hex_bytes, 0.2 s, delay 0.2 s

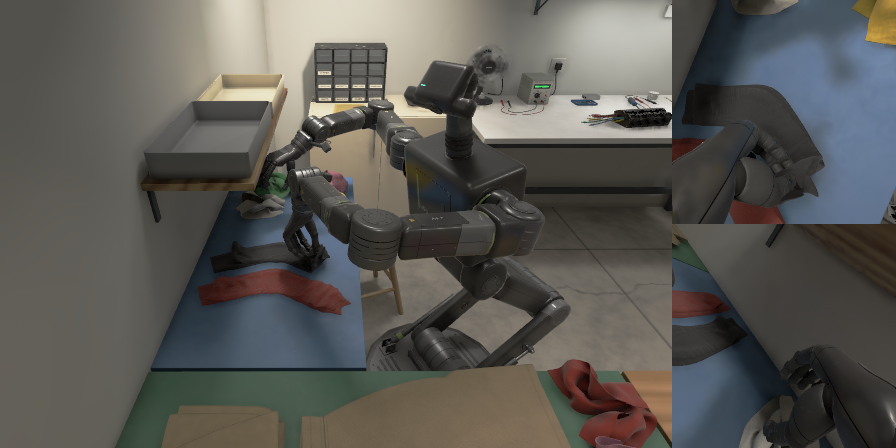R -193 622 1170, -29 94 -19, -77 -34 -53, 54, tips 15 12 125, 21 81 125, 4 81 125, -12 82 122, -28 83 109. L -63 693 921, 42 87 -26, 75 -49 -45, 1, tips 16 -40 123, 21 -56 125, 4 -55 124, -12 -51 122, -27 -53 109. Base. Camera 1538, 0 55 84, 100 0 0

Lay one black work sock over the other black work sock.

8048017FE8008008006F380080080080080080080080080080080080080080080080175781875081580EFFF800800800800800800800800800800800800800800800800800800
